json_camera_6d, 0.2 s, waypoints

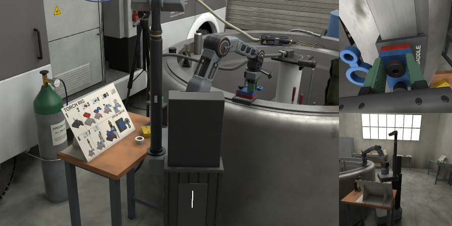R 451 -136 2233, 0 90 43, -48 38 -79, 37. Base. Camera 1949, 1 -90 -43
{"arm": {"position": [0.451, -0.136, 2.233], "rotation": [0.879, 0.210, -0.427, -0.476, 0.379, -0.793], "gripper": 0.037}, "base": [0.000, 0.000, 0.000]}

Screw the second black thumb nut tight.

{"arm": {"position": [0.450, -0.136, 2.232], "rotation": [1.000, 0.007, 0.001, -0.002, 0.433, -0.901], "gripper": 0.037}, "base": [0.000, 0.000, 0.000]}
